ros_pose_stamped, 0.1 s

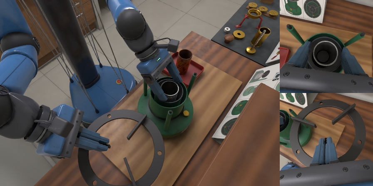R 641 -342 270, 56 37 -74, 56 -83 0, 6. L 655 -77 206, 66 2 -75, 2 -100 -1, 74. Base. Camera 786 -357 681, -35 37 -86, 76 65 -3
right_pose: {position: {x: 0.6409, y: -0.3420, z: 0.2699}, orientation: {x: -0.893, y: -0.272, z: -0.343, w: 0.104}}
right_gripper: {position: 0.0057}
left_pose: {position: {x: 0.6549, y: -0.0767, z: 0.2055}, orientation: {x: -0.937, y: -0.009, z: -0.350, w: 0.008}}
left_gripper: {position: 0.0741}
base: {forward: 0.0000, left: 0.0000, turn_left: 0.000}

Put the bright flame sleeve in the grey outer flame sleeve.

right_pose: {position: {x: 0.6404, y: -0.3416, z: 0.2716}, orientation: {x: -0.892, y: -0.272, z: -0.346, w: 0.105}}
right_gripper: {position: 0.0000}
left_pose: {position: {x: 0.6522, y: -0.0767, z: 0.2121}, orientation: {x: -0.937, y: -0.008, z: -0.349, w: 0.009}}
base: {forward: 0.0001, left: 0.0000, turn_left: 0.000}
